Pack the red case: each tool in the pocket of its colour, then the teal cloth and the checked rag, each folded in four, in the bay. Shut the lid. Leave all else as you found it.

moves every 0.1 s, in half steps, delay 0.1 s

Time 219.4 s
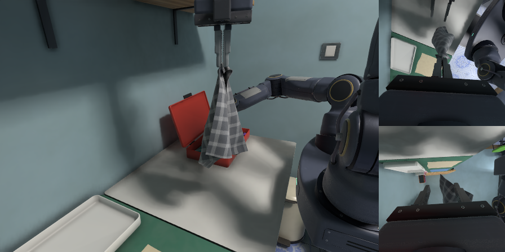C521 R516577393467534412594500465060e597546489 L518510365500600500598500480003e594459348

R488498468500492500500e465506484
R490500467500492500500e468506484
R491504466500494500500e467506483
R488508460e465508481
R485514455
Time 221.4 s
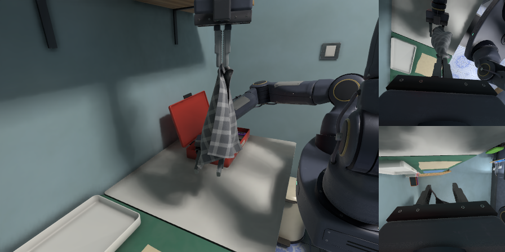C521 R509583371473534410596500471039e580550479 L518510365500600500598500480003e594459348

R502498499500500500490
R502498499500500500483
hold
hold
hold
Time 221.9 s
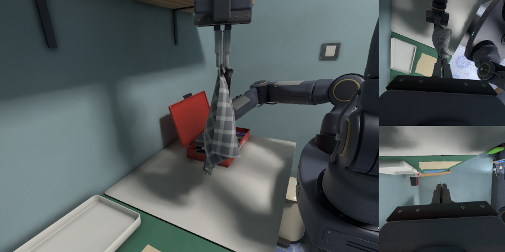C521 R509583372473534410596500471002e580550479 L518510365500600500598500480003e594459348

hold
hold
R501498497
R501496497
R502492499
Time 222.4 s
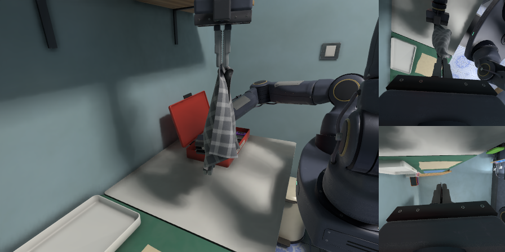C521 R509582371473534410596500471002e579550479 L518510365500600500598500480003e594459348

R502492499
R502494499
hold
hold
hold
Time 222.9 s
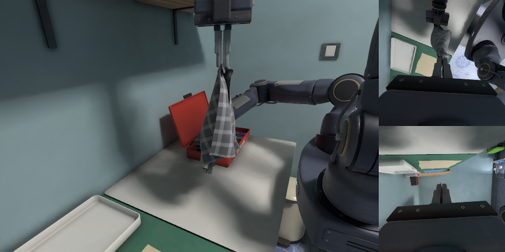C521 R509581371473534410596500471002e579549479 L518510365500600500598500480003e594459348

hold
hold
hold
hold
hold
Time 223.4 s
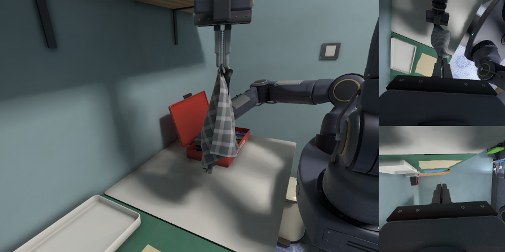C521 R509581371473534410596500471002e579549479 L518510365500600500598500480003e594459348

hold
hold
hold
hold
hold
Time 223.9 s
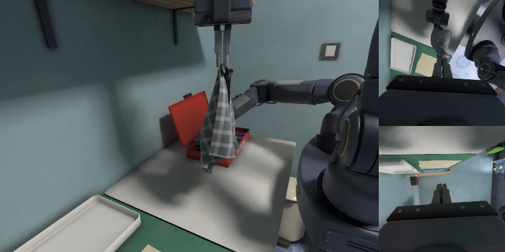C521 R509581371473534410596500471002e579549479 L518510365500600500598500480003e594459348

hold
hold
hold
hold
hold
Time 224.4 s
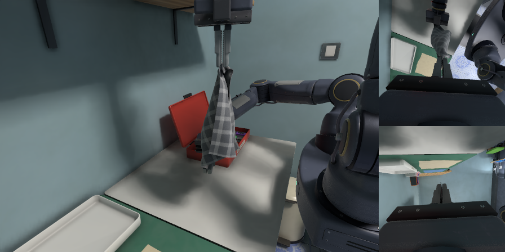C521 R509581371473534410596500471002e579549479 L518510365500600500598500480003e594459348

hold
hold
hold
hold
hold
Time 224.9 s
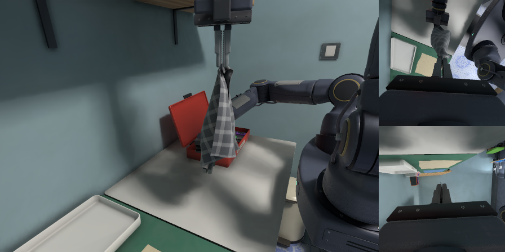C521 R509581371473534410596500471002e579549479 L518510365500600500598500480003e594459348

R513498513508498498500 L509508488
R524498530514498496500 L516520476
R538496545520498495500 L525530467501498502500
R545496552522496494500 L525534464
R549492559526494494500 L526540461500498500500
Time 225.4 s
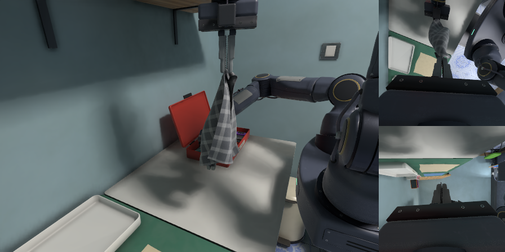C521 R514581378475544414596501472002e584537483 L521514361500600500598500481003e599459345

R550490561526494494500 L523546461
R552486560528496493500 L524550462
R553480562528496493500 L525554464500498500500
R553472559528496493500 L525556467e518504492
R552466557528494493500 L522560471e514500480
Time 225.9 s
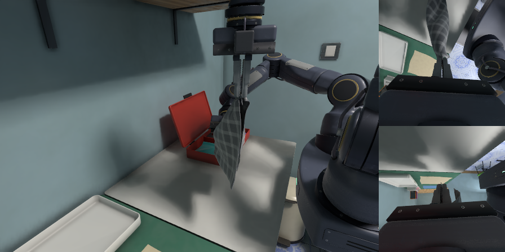C521 R527578394481564426597502476002e597515486 L527527352500600501598500482003e605460343

R553464550528494493500 L523562477e509500481
R551462544528494493500 L525562483498498501500e508502490
R551460539528496493500 L525562487
R548462534525496492500 L525558492
R545464529524496493500 L524556493
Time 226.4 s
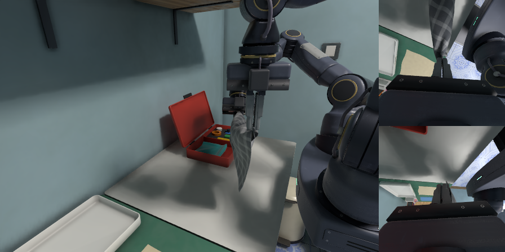C521 R540568407487582444598501480002e610494481 L533543347500600500599500483003e607461341

R542468524524494493500e532454476 L521550497500498500500
R535472519520496495500 L518542499
R527478514516498495500 L513532499
R515488505508498498500 L508516498
L503506498
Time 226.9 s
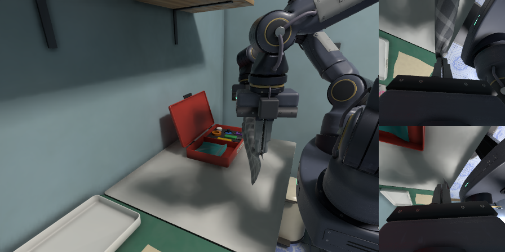C521 R548561413493591458598500483002e617485475 L537554347500600500599500484003e607461342

L502500499
hold
R502498499
hold
hold
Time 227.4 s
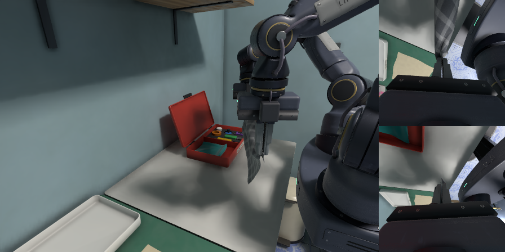C521 R548561413493591458599500483002e617485476 L537555347500600500599500484003e607461342

hold
hold
hold
hold
hold
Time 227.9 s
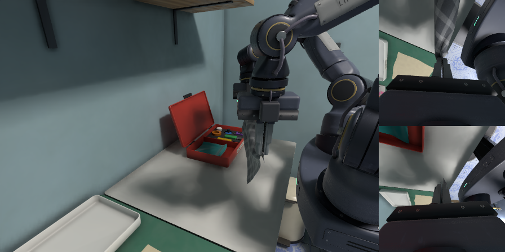C521 R548561413493591458599500483002e617485476 L537555347500600500599500484003e607461342

hold
hold
hold
hold
R498480497498506501500 L488482507500504500500
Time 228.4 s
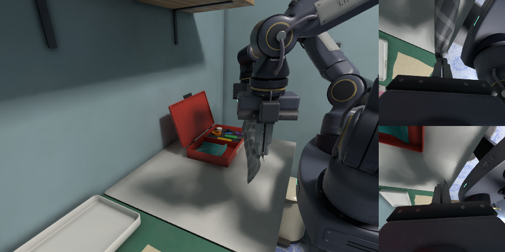C521 R548561413493591458599500483002e617485476 L537555347500600500599500484003e607461342

R494458497497512502500 L474462515500508500500
R490438494494518501500 L460442526500512500500e473490490
R490432494494520501500 L451432531500514500500
R490430494492522502500 L446426534502516499500
R488430495493522504500 L446426534503516501500
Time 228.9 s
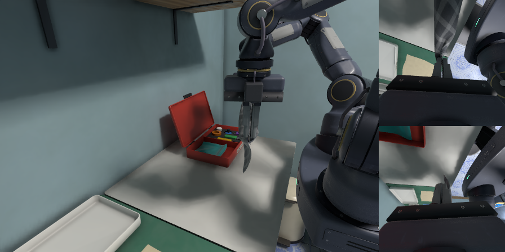C521 R546549412486589456596500471002e624479471 L528542353500600499597500475003e600459340

R490440494494518501500 L458438527501512502500
R492460491496514500500 L472464523500508500500
R487520475 L494524534500506500500
R482562466498504501500 L508564537
R491492505 L492492502
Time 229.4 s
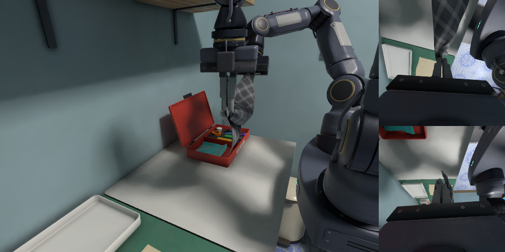C521 R543543409480587455591500459002e622478469 L521537362500600500594500466003e593458344

R510402545e553482483 L473404462
R531466498e540484486 L519466470
R536576435e488500500 L568576501e542508496
R507530480e490504503 L519530505e509502499
R478422557e514498501 L445422489e460490491
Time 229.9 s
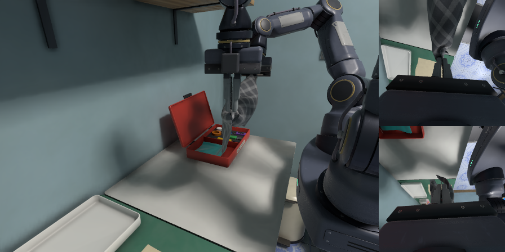C521 R546543406480587455591500459002e626476467 L525537360500600500594500466003e597458340

R495468526e514498501 L474468487
R527578451e486504504 L550576498
R523548472e498502501 L534546494
R492444546e521498499 L461440481
R480422561e521498499 L440418482
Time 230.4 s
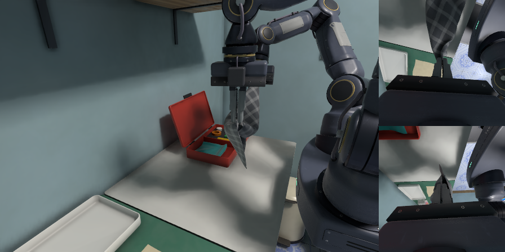C521 R546542409479587455591500458002e629475467 L523536358500600500594500466003e595457339

R488464528 L470462488
R501494502
hold
hold
hold
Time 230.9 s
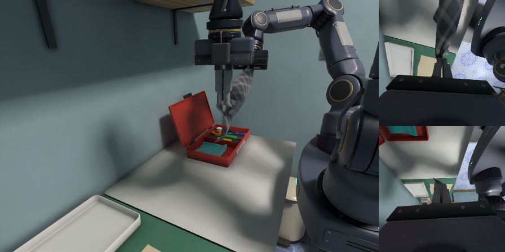C521 R544535415479587454591500459002e630475467 L517528356500600500594500466003e592457338

hold
hold
hold
hold
hold
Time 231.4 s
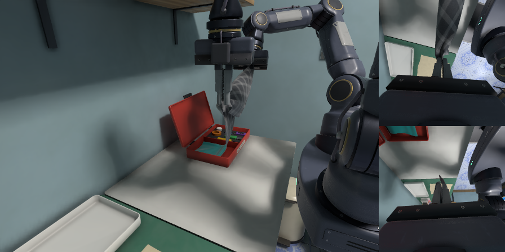C521 R544535415479587454591500459002e630475467 L517528356500600500594500466003e592457338

hold
hold
hold
hold
hold
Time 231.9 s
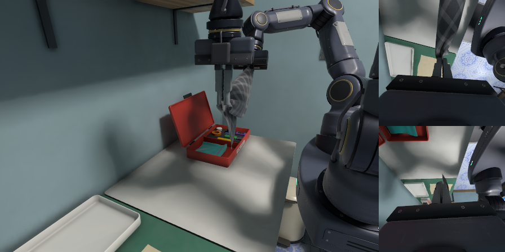C521 R544535415479587454591500459002e630475467 L517528356500600500594500466003e592457338

hold
hold
hold
hold
hold
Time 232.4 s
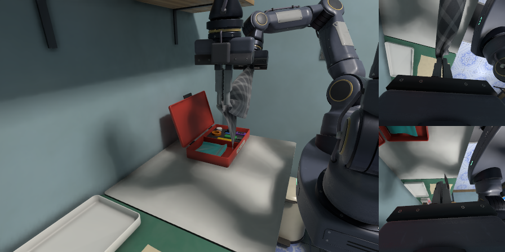C521 R544535415479587454591500459002e630475467 L517528356500600500594500466003e592457338

hold
hold
hold
hold
hold
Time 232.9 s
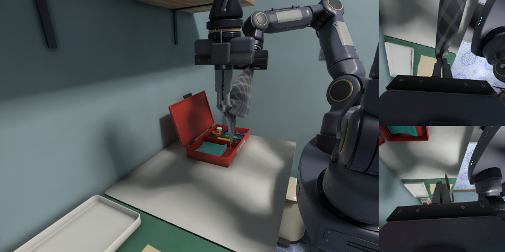C521 R544535415479587454591500459002e630475467 L517528356500600500594500466003e592457338

hold
hold
hold
hold
hold
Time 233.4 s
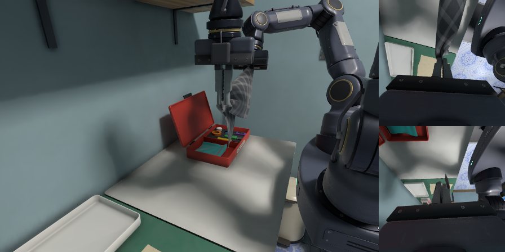C521 R544535415479587454591500459002e630475467 L517528356500600500594500466003e592457338

hold
hold
hold
hold
hold
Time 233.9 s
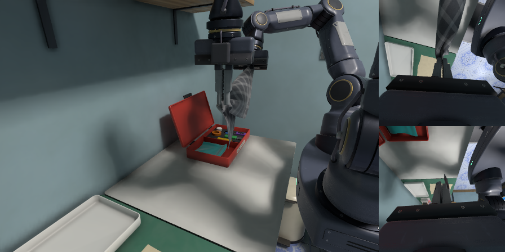C521 R544535415479587454591500459002e630475467 L517528356500600500594500466003e592457338

hold
hold
hold
hold
hold
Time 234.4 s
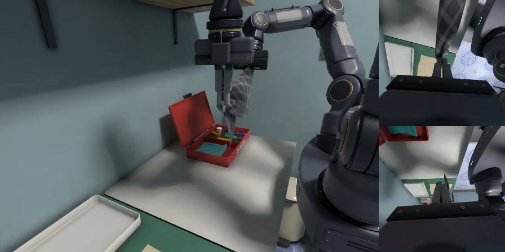C521 R544535415479587454591500459002e630475467 L517528356500600500594500466003e592457338

R502502496 L502502496
R510518485500502500500 L510520485
R519536470 L518540471
R529556455500504500500 L526562454
R536568446501504502500 L533578446
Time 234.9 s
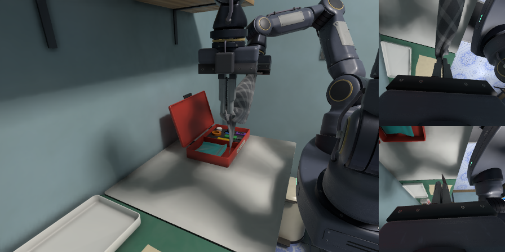C521 R547542410479587455590500457002e630475466 L520536351500600500594500467003e594457337

R537574441501504502500 L537586441
R539576440500504500500 L535588442e500498484
R530578448500504500500 L519588454e474494483
R515578459500504500500 L501586469e444490484
R496576477 L481580491
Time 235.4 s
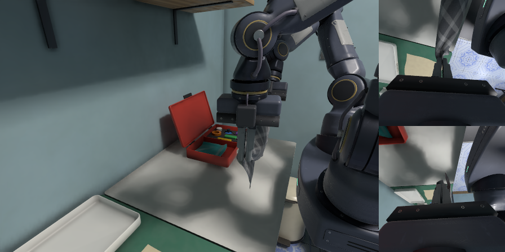C521 R555564396477587456589500454002e623474465 L526561339500600500594500466003e590456333

R478570494 L464570510
R465562511 L452562521
R456558519 L447558524
R450554525 L446556527
R447552529 L447556529
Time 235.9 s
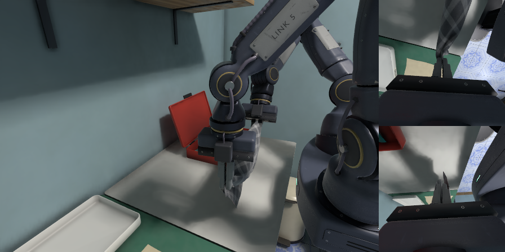C521 R546578399477587456589500454002e605482469 L514576344501600500594499466003e565458339

R447546529 L449552528
R447546529 L447552529
R449544528 L447552529
R447544529 L447552529
R447544529 L446552527
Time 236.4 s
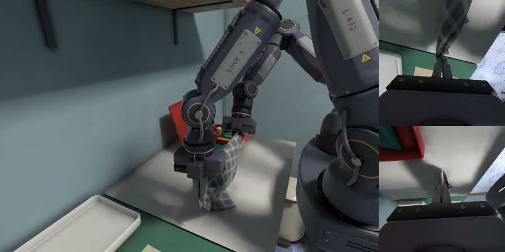C521 R532591406477587456589500454002e593494473 L501590351501600500594499466003e546467352

R447546529 L448552526
R450546529 L449552528
R449542528 L451550527
R457536525e477552511 L459542522
R461530521 L468536517501498502500
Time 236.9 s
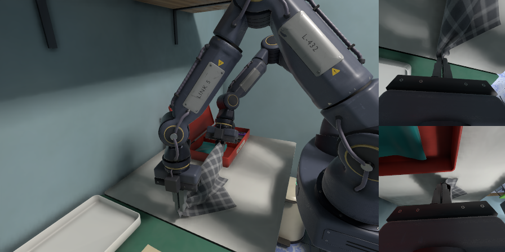C521 R518602413477587456589500454002e585508476 L488603358501600500594499466003e532480359

R469524518 L474528515
R472518516 L478524513501500502527
R483510510 L486516508
R495502503
hold
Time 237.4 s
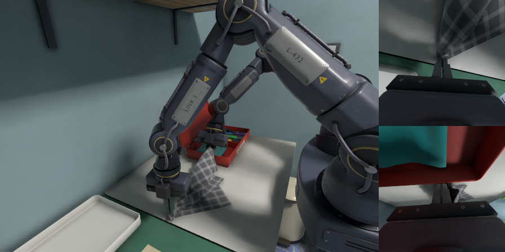C521 R512606417477587456589500454002e583514477 L483609361500600500594500467003e528485362

L502498499
hold
hold
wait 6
R501498502
hold
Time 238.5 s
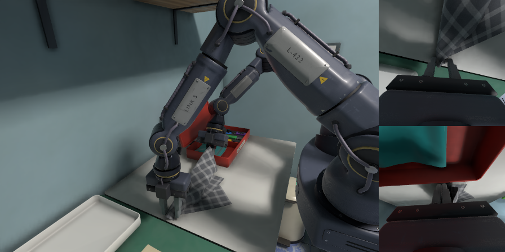C521 R512606417477587456589500454002e583513477 L483609361500600500594500467030e528485362

hold
hold
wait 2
L502474499
L504450500
L511428503
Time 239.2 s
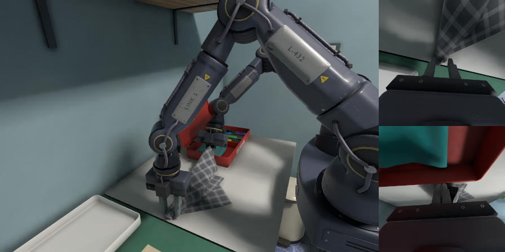C521 R512606417477587456589500454002e583514477 L483604361500600501594500467030e531482361

L521428504500498500500
L534446510500488500500
L549476515499476498500
R502500499 L567498523499468498500
L579506528500464500500
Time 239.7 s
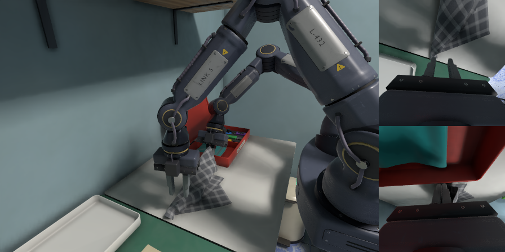C521 R512606417477587456589500454002e583514477 L493594364500600500598500480030e543474362

L586510528500464500500
L586510528500462500500
L586510528500462500500
L581510527500466500500
L566508521499474498500
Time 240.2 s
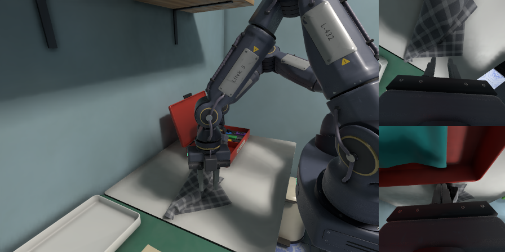C521 R513606417477587456589500454002e583514477 L514596372499600500599501513030e557472369

L549506515499480498500
L526502508500488500500
L511500503
L502498499502500499500
hold
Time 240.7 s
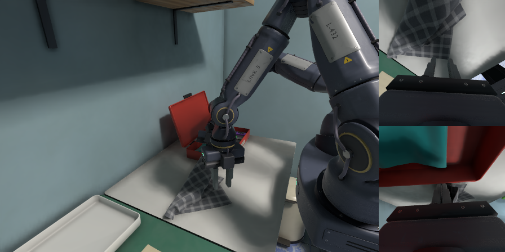C521 R512606417477587456589500454002e583514477 L520597374500600500597500522030e562472372

hold
hold
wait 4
L502524496500498500500
L501548495500496500500
L500558493500494500500
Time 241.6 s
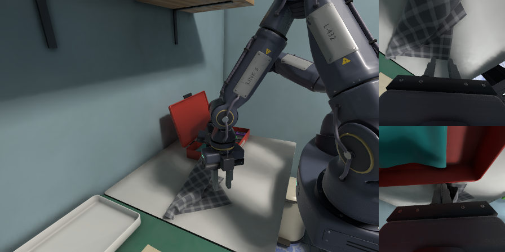C521 R513606417477587456589500454002e583514477 L520602374500600500597500523030e558474373

L500550496
L501540497
L502530499
L502514499
hold
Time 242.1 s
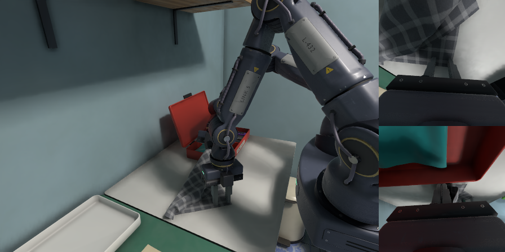C521 R513606417477587456589500454002e583514477 L520611373500600500597500525030e550479375

L502506499500500500490
L502506499500500500490
L502506499500500500490
hold
L502506499500500500490
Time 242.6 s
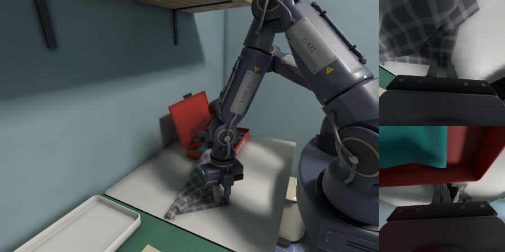C521 R513606417477587456589500454002e583514477 L520611374500600500597500525020e550479375

L502506499500500500490
L501506497500500500490
hold
L499506498500500500494
L502506499500500500495
hold
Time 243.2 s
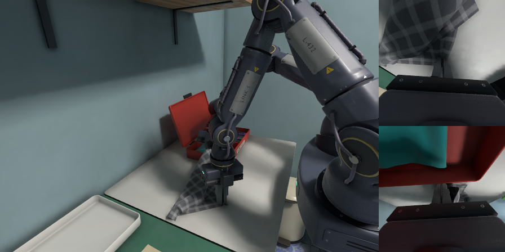C521 R513606417477587456589500454002e583514477 L520611374500600500597500525003e550479375

hold
L501506497
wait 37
L501504497
L501502497
L499500498
L499496498
L502494499
hold
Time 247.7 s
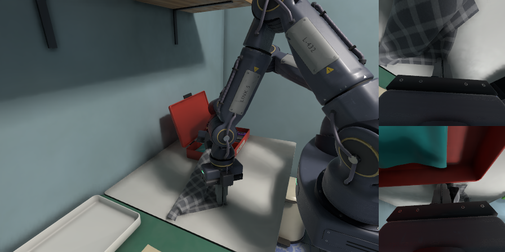C521 R512606417477587456589500454002e583514477 L520610374500600500597500525003e550479375

hold
hold
hold
R509480495497502502500 L494474494500508500500
R514460489493504504500 L490448492500516500500
R521440488491504505500 L487422489501524502500
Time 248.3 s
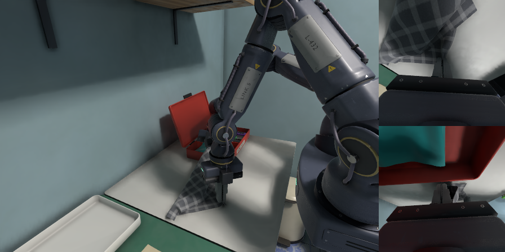C521 R514602416475585454588500453002e585511478 L519605373500600500598500520003e554476373

R521436488491504505500 L485412486501528502500
R519428489493504504500 L476406486500530500500
R514424489495502503500 L469408491499530498500
R511422491 L459412494500530500500
R508422493 L450412495500530500500
